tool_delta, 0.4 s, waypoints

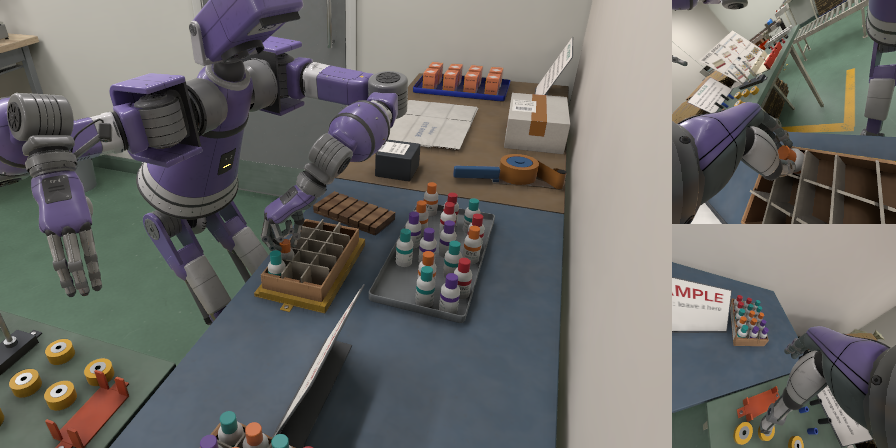R -379 467 647, 0 100 0, 40 0 -92, 96, tips 15 -12 123, 21 106 124, 4 106 125, -13 107 122. L -124 650 961, 0 100 -3, 95 1 32, 19, tips 15 -29 124, 24 -63 125, 6 -64 125, -10 -42 56. Base. Camera 741, -1 53 85, 100 2 0

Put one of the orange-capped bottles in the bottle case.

R500500500 L497515475500500499516t500509500i500490500m500491500r500501505 B500500500
